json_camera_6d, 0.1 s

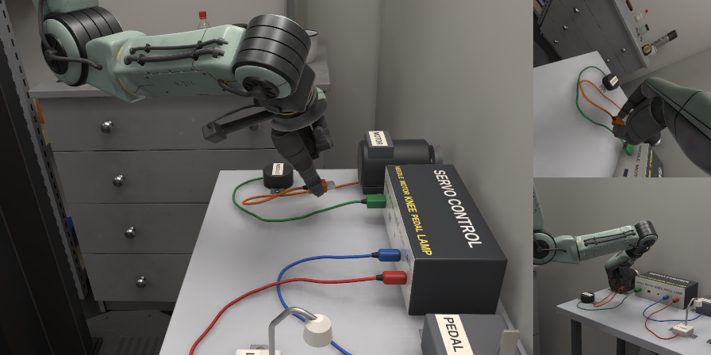R 71 2 739, 39 79 47, -6 -48 87, 5, tips 19 38 148, 21 73 150, 8 52 79, -14 50 70. Base. Camera 430, -5 -88 -48
{"arm": {"position": [0.071, 0.002, 0.739], "rotation": [-0.918, 0.370, 0.144, -0.058, -0.484, 0.873], "gripper": 0.005, "thumb": [0.019, 0.038, 0.148], "index": [0.021, 0.073, 0.150], "middle": [0.008, 0.052, 0.079], "ring": [-0.014, 0.050, 0.070]}, "base": [0.000, 0.000, 0.000]}

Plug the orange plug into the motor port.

{"arm": {"position": [0.103, 0.017, 0.710], "rotation": [-0.917, 0.341, 0.205, 0.011, -0.494, 0.869], "gripper": 0.000, "thumb": [0.020, 0.044, 0.146], "index": [0.022, 0.068, 0.149], "middle": [0.008, 0.053, 0.077], "ring": [-0.014, 0.051, 0.068]}, "base": [0.000, 0.000, 0.000]}
